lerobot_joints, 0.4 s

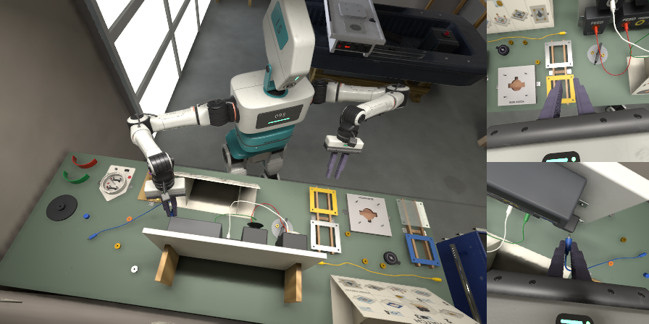R joints 110 97 -88 112 -92 100 24, 365 -514 223, 24 -8 -97, -18 -98 4, 13. L joints 115 49 -87 125 -84 84 55, 426 135 277, 39 -17 -90, -38 -92 0, 25. Torso joints 401. Base. Camera 738 -411 1112, -48 22 -85, 33 94 6
{"right_j1.pos": 110.4, "right_j2.pos": 97.2, "right_j3.pos": -87.6, "right_j4.pos": 112.3, "right_j5.pos": -92.0, "right_j6.pos": 100.0, "right_j7.pos": 24.0, "right_grip.pos": 10, "left_j1.pos": 115.2, "left_j2.pos": 49.3, "left_j3.pos": -87.0, "left_j4.pos": 125.0, "left_j5.pos": -84.2, "left_j6.pos": 83.6, "left_j7.pos": 55.5, "left_grip.pos": 19, "t1.pos": 401.3, "forward.pos": 0.0, "left.pos": 0.0, "turn_left.pos": 0.0}

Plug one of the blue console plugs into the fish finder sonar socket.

{"right_j1.pos": 106.3, "right_j2.pos": 90.9, "right_j3.pos": -89.6, "right_j4.pos": 117.5, "right_j5.pos": -93.7, "right_j6.pos": 95.9, "right_j7.pos": 49.5, "right_grip.pos": 0, "left_j1.pos": 115.3, "left_j2.pos": 49.3, "left_j3.pos": -86.9, "left_j4.pos": 125.1, "left_j5.pos": -84.2, "left_j6.pos": 83.6, "left_j7.pos": 55.5, "left_grip.pos": 19, "t1.pos": 401.3, "forward.pos": 0.0, "left.pos": 0.0, "turn_left.pos": 0.0}
